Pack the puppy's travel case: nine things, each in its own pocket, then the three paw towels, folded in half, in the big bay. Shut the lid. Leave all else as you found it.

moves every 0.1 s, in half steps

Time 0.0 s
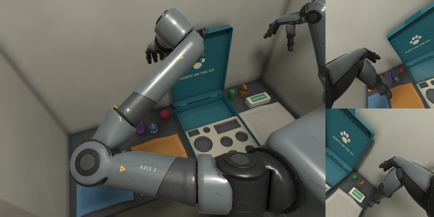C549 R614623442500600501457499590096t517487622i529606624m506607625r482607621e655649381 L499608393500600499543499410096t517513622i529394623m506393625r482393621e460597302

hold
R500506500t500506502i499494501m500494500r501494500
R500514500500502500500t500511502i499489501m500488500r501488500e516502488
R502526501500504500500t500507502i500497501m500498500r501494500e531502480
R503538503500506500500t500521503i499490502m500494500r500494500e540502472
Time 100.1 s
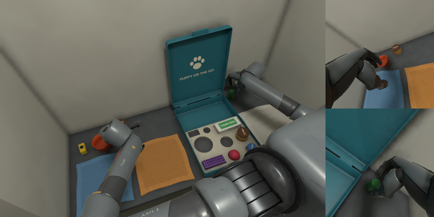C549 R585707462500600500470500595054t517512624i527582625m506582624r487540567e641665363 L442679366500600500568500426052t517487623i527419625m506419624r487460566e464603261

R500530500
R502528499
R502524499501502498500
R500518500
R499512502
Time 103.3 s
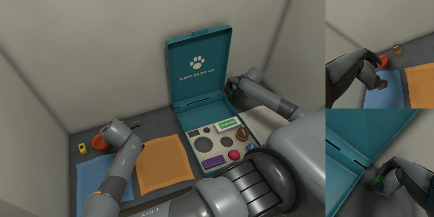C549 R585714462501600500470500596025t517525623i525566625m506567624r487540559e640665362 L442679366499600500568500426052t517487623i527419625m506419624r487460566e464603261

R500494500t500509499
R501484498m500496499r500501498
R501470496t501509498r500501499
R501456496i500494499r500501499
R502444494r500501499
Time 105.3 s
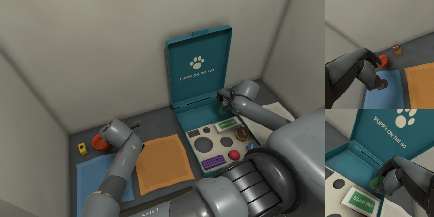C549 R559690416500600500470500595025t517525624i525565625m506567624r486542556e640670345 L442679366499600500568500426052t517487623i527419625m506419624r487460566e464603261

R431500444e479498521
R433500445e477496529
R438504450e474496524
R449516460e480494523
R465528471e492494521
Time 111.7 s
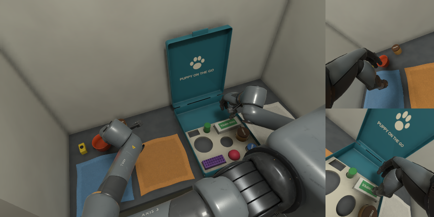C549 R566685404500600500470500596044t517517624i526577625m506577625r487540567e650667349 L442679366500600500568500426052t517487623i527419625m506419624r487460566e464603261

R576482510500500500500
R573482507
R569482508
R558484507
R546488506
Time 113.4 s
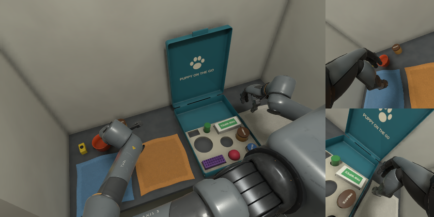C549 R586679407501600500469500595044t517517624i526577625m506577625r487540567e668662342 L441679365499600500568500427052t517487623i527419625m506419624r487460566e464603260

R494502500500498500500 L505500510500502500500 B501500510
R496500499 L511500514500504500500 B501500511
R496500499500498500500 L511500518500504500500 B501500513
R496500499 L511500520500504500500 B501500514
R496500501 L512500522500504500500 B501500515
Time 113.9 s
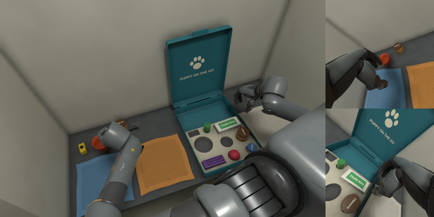C549 R579679407501600500463500593044t517517624i526577625m506577625r487540567e664662346 L440679363499600499569500428052t517487623i527419625m506419624r487460566e465607257

R496498501 L515500525500506500500 B501500516
R496500499500498500500 L517502528500506500500 B501500518
R496500499 L518500530500506500500 B501500519
R496500499 L519500533500506500500 B502500519
R496500499 L519500535501506498500 B502500520
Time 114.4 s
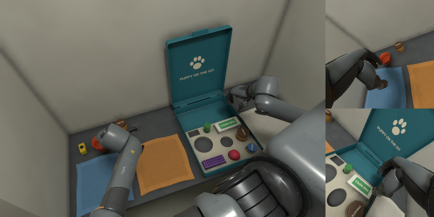C549 R570679406501600500456500590044t517517624i526577625m506577625r487540567e659662353 L440679361499600499570500428052t517487623i527419625m506419624r487460566e466613255

R496500501 L520500537500508500500 B501500521
R496500501500498500500 L520500537500508500500 B501500522
L524500538502508501500 B502500523
R499500498 L523500540502508501500 B502500524
L523502542500508500500 B502500524
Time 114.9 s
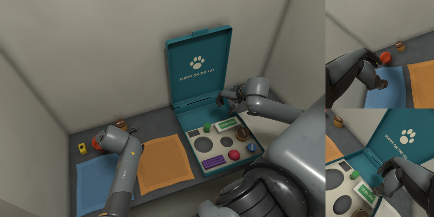C549 R559679405501600500448500585044t517517624i526577625m506577625r487540567e653662359 L439679360499600500570500429052t517487623i527419625m506419624r487460566e468619252

L524500545500510500500 B502500524
L526498547500510500500 B502500524
R500500500 L526500547500510500500 B502500524
L526500547501510498500 B502500524
L526500547501510498500 B502500524
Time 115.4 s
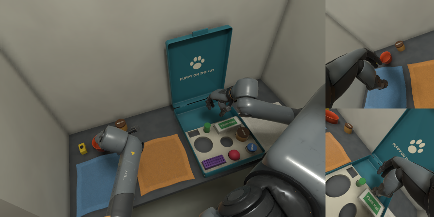C549 R548679402501600500440500580044t517517624i526577625m506577625r487540567e646662366 L439679360500600499570500429052t517487623i527419625m506419624r487460566e470625252

R498500499 L526500545500508500500 B501500524
L526500545500508500500 B501500524
R502500501 L524500545500510500500 B502500523
L524500545502510501500e494506536 B502500522
Re504496507 L524502547502510501500 B502500522
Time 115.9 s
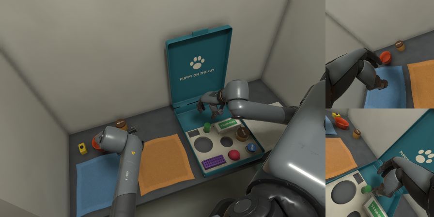C549 R539679399501600500434500575044t517517624i526577625m506577625r487540567e639663371 L439679360500600499570500429052t517487623i527419625m506419624r487460566e472628252

R502500501 L524500545500508500500 B502500522
L523498542500508500500 B502500521
R502500501 L523500540500508500500 B501500519
R504500501 L521500540500508500500 B501500518
R506500502500502500500 L521500540500508500500 B501500517
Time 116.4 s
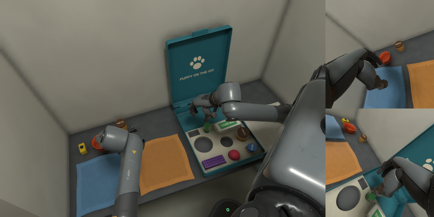C549 R530679395501600500428500569044t517517624i526577625m506577625r487540567e633662376 L440679361500600499570500429052t517487623i527419625m506419624r487460566e474631254

L519500535500508500500 B501500517
R501500502 L519500533502508501500 B501500515
R503500503 L517500532502506501500 B501500514
R504500501500502500500 L516500530500506500500 B501500512
R505498504 L515498527500506500500 B501500511
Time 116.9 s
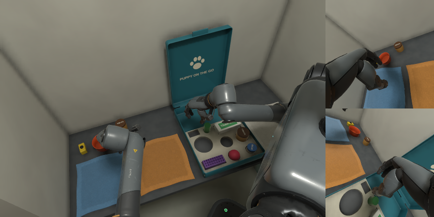C549 R525679393501600500425500566044t517517624i526577625m506577625r487540567e629662379 L440679362499600500569500428052t517487623i527419625m506419624r487460566e475632255

R505498504 L513500525500504500500 B501500509
R503500503 L512502522500504500500 B501500508
R503500503500502500500 L509500517500504500500 B501500507
R505500504 L508498515500504500500 B500500505
R506500502 L507500512 B500500503
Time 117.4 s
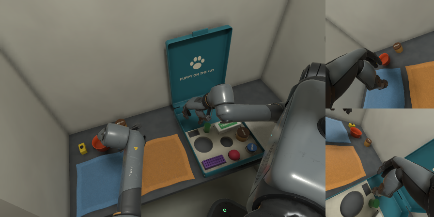C549 R523679392501600500424500564044t517517624i526577625m506577625r487540567e627661380 L441679364499600499568500427052t517487623i527419625m506419624r487460566e476633256

R506500502500502500500 L505500510500502500500
R505500504 L504500507
R503500503 L505500504 B502500500
R504500501 L509500498 B505500500
L512500495 B507500500
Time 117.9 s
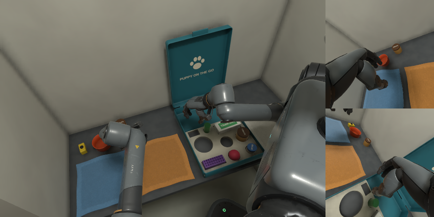C549 R523679393501600500424500565044t517517624i526577625m506577625r487540567e627661380 L442679366499600499568500426052t517487623i527419625m506419624r487460566e475633258

L513502491 B509500500
L516500490 B511500500
L518500489 B512500500
L523500486e499498481 B513500499
L525500485 B514500499
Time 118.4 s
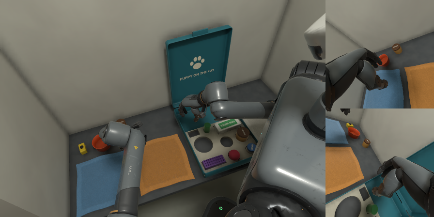C549 R518679396501600500424500565044t517517624i526577625m506577625r487540567e622661383 L442679366499600500568500427052t517487623i527419625m506419624r487460566e471634257

L524500484 B515500500
L524500484 B516500500
L525500485 B516500500
L525500485 B515500500
L523500486 B514500500
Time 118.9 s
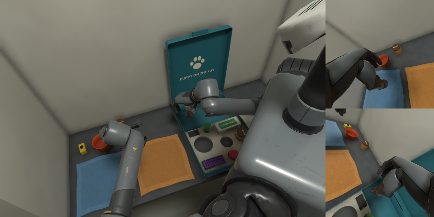C549 R512679400501600500424500565044t517517624i526577625m506577625r487540567e615661388 L442679366499600500568500426052t517487623i527419625m506419624r487460566e465635256

R500500500 L523500486 B513500500
R500500500 L520500487 B512500500
L518500489 B511500500
L513500491 B509500500
L511500493 B507500500
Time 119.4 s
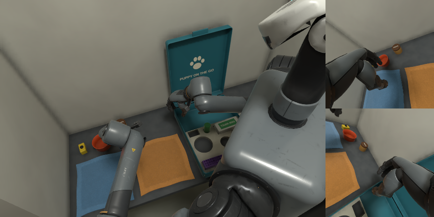C549 R506679404501600500424500565044t517517624i526577625m506577625r487540567e609661391 L441679366499600500568500427052t517487623i527419625m506419624r487460566e461635257

L508500494 B505500500
hold
L506500495
L506498493 B500500499
R504500501500502500500 L502498494 B501500497
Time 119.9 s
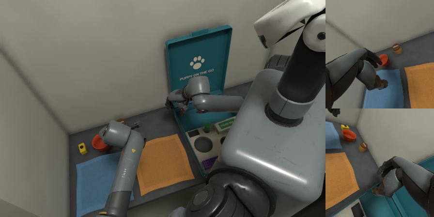C549 R505679405501600500424500565044t517517624i526577625m506577625r487540567e608661392 L442679366499600500568500426052t517487623i527419625m506419624r487460566e460636256

R505500504 L499500496 B501500494
R505500506500502500500 L497502495 B500500492
R507500504 L498500493500498500500 B500500490
R508498502500502500500 L497498489500496500500 B501500489
R506500502 L494498484500496500500 B502500487
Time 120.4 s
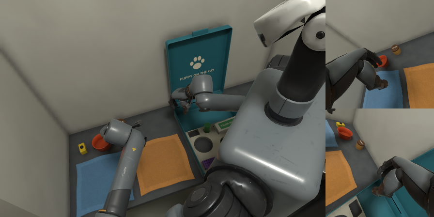C549 R509679408501600500427500569044t517517624i526577625m506577625r487540567e612661390 L443679367500600500567500425052t517487623i527419625m506419624r487460566e459635258

R503500503 L493500481500496500500 B501500486
R503500503500502500500 L492502477500496500500 B501500484
R506500502 L492502472500494500500e501488475 B502500483
L492498471500494500500 B502500482
R501500502 L488500469500494500500 B501500481
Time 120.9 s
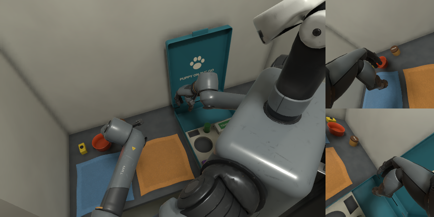C549 R515679412501600500432500573044t517517624i526577625m506577625r487540567e617660387 L443679369500600500566500425052t517487623i527419625m506419624r487460566e456633259

R503500503 L487502467500492500500 B501500480
R504500501500502500500 L488498465499492502500 B502500479
R504500501 L488500463499492502500 B502500478
R504500501 L486500462500492500500 B502500478
L485500460498492499500 B502500477
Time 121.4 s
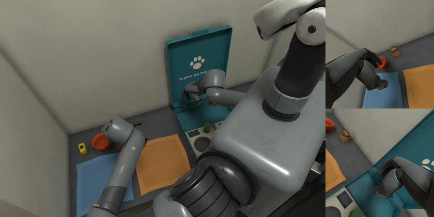C549 R524679417501600500439500580044t517517624i526577625m506577625r487540567e623660383 L444679370499600500565501424052t517487623i527419625m506419624r487460566e453631259

R502500501 L485500458498492499500 B503500477
L485500458500490500500 B502500476
R502500501500502500500 L486500456500490500500 B502500476
L484500456500490500500 B502500476
R502500501 L484500456500490500500e505470462 B502500476
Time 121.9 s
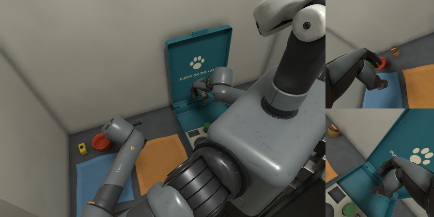C549 R534679421500600500448500585044t517517624i526577625m506577625r487540567e629660378 L444679370499600500565500424052t517487623i527419625m506419624r487460566e449626260

L483500457500492500500 B502500476
R500500500 L483500457500492500500 B502500476
L484500456500490500500 B502500477
R498500499 L484500456500490500500 B502500478
R496500499500498500500 L485500458500490500500 B502500479
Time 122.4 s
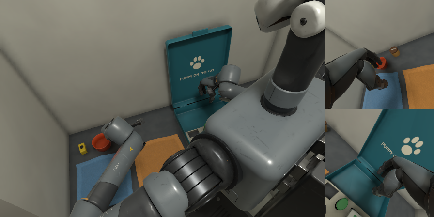C549 R543679425501600500455500589044t517517624i526577625m506577625r487540567e634660373 L443679369500600500565500424052t517487623i527419625m506419624r487460566e446617261

L485500460498492499500 B502500480
R498500499 L487500461498492501500 B502500481
R498500499 L486500462499492502500 B502500481
R496500499 L488500465500492500500 B502500482
R496500499 L489500467500492500500e503454484 B501500484
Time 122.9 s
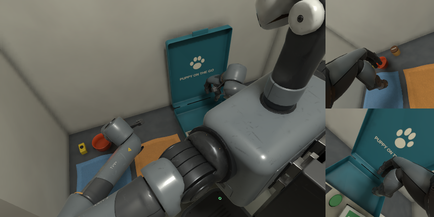C549 R550679427501600500461500592044t517517624i526577625m506577625r487540567e637660369 L443679369499600500566500425052t517487623i527419625m506419624r487460566e443607263

R494500500500498500500e496504501 L488500469500494500500e504454487 B501500486
R494498500e498500506 L490500470500494500500 B501500488
R494498498500498500500 L491500474500494500500 B501500489
R494500498 L492500479500496500500 B501500490
R496500501500498500500 L491500481500496500500 B501500492
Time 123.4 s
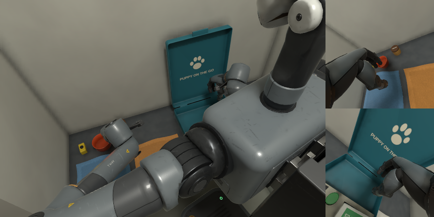C549 R553679427501600500464501593044t517517624i526577625m506577625r487540567e639661367 L442679367499600500567501425052t517487623i527419625m506419624r487460566e442596266

R496500501 L493500483500496500500 B501500494
R494500500 L494500486500496500500 B500500496
R492500498500498500500 L495500488
R494500498 L497500491 B500500499
R496500499 L498498493500498500500
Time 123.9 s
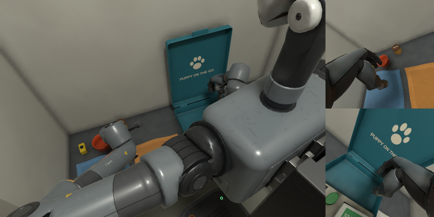C549 R553679427501600500464501593044t517517624i526577625m506577625r487540567e638661367 L441679365499600500568501426052t517487623i527419625m506419624r487460566e442589267

R496500501 L499500496
hold
hold
hold
R502500501
R508506507
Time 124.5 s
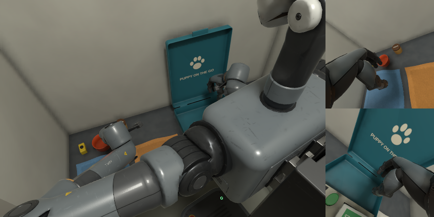C549 R553679428501600500464501593044t517517624i526577625m506577625r487540567e638661367 L441679365499600500568500427052t517487623i527419625m506419624r487460566e442588268

R523516521498500501500e504500478
R545528538e504502459
R569540548498500501500e510500447
R595548553498502501500e513496437
R616550551499506502500e512492433
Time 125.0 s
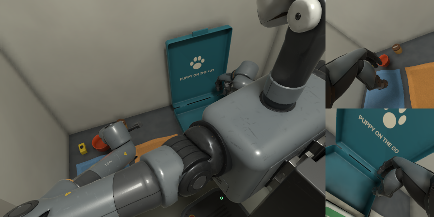C549 R568688438500600497464503593044t517517624i526577625m506577625r487540567e640661356 L441679365499600500568500427052t517487623i527419625m506419624r487460566e442588267

R625548542504508501500e514490433
R618540531504508499500e511490443
R594526520505506497500e504490457
R556514508505504497500e502492473
R520506502
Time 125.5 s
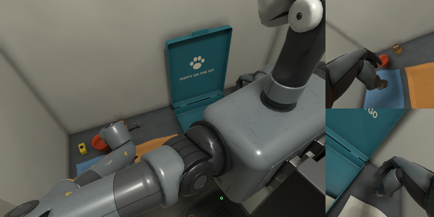C549 R595697446500600500470500595044t517517624i526577625m506577625r487540567e643658343 L441679365499600500568500427052t517487623i527419625m506419624r487460566e442588267

hold
hold
hold
L493500502500496500500t500497500i500503500m500503500
L482502505500490500500t500495500i500502500m500502500
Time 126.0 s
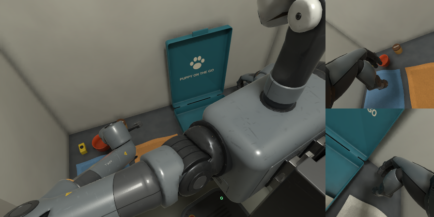C549 R595697446500600500470500595044t517517624i526577625m506577625r487540567e643658343 L441679365499600500569500428051t517487623i527419625m506420624r487460566e442589267

L472506508500486500500t500498500i500502500
L463506512500480500500t500497500i500502500m500501500
L454506515500474500500t500501500i500501500
L446508519500472500500
L442510520502470501500t500501500
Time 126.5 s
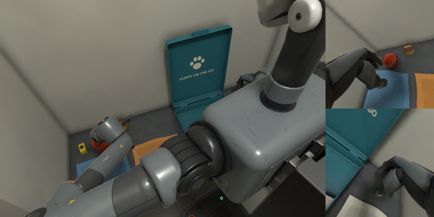C549 R595697446500600500470500595044t517517624i526577625m506577625r487540567e643658343 L430681369500600500582500443046t517484624i526422625m506422624r487460566e441602269

L437510521502466501500
L437510521500466500500
L439510522500466500500
L439512522500466500500
L440516520500466500500
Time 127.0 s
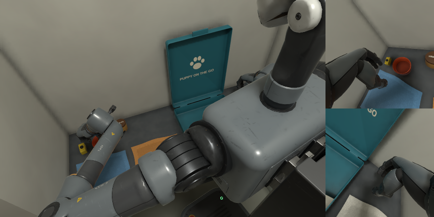C549 R595697446500600500470500595044t517517624i526577625m506577625r487540567e643658343 L413684375500600500596499472046t517484624i526422625m506422624r487460566e439617277

L442522520500466500500
L446528521500466500500
L446534521501466502500
L448538520501468502500
L451538519500468500500
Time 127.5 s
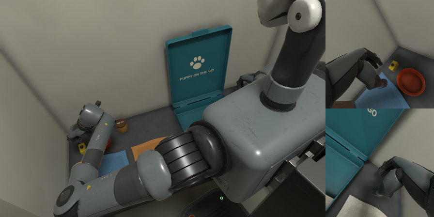C549 R595697446500600500470500595044t517517624i526577625m506577625r487540567e643658343 L398692381500600500600500503046t517484624i526422625m506422624r487460566e440629292

L455536518500470500500
L462532516499474502500
L467526513501480502500
L476518510502484501500
L484512506500488500500
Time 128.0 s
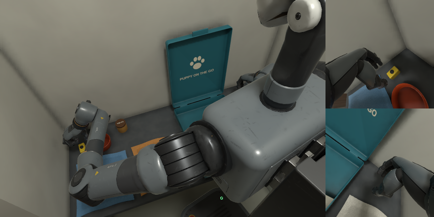C549 R595697446500600500470500595044t517517624i526577625m506577625r487540567e643658343 L387700385500600500597500526046t517484624i526422625m506422624r487460566e442635306

L491506502
hold
hold
L498506499500498500500
L495514503500494500500t500496500i500502500m500502500
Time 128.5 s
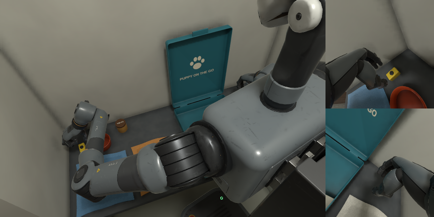C549 R595697446500600500470500595044t517517624i526577625m506577625r487540567e643658343 L386701385500600500596500529046t517484624i526422625m506422624r487460566e443636308

L493520504500492500500t500499500
L492526506502490501500t500496500i500502500
L490530505501488502500t500501500
L488532505499486502500
L488530505500486500500
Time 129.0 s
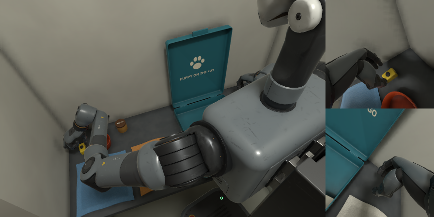C549 R595697446500600500470500595044t517517624i526577625m506577625r487540567e643658343 L383709387500600500592500540042t517483624i526424625m506424624r487460566e446639315

L490528505500488500500i500499500
L493522504500490500500
L496514501500494500500
L498508499
L500502500
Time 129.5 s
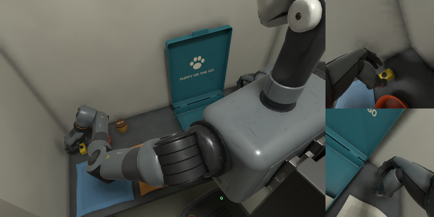C549 R595697446500600500470500595044t517517624i526577625m506577625r487540567e643658343 L381713387500600500589500545043t517483624i526423625m506424624r487460566e448640322

hold
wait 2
L500504500
L500508500
L500510500
L500510500
